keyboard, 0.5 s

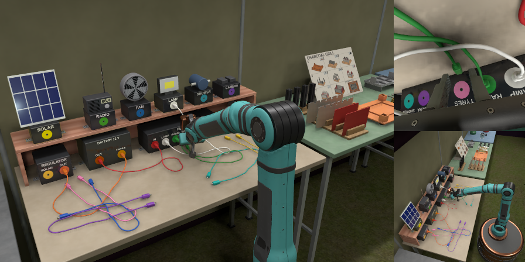R -50 792 1458, -21 67 71, -96 0 -29, 34. Base. Camera 819, 0 45 89, 100 1 0

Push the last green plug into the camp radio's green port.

> f3 x34
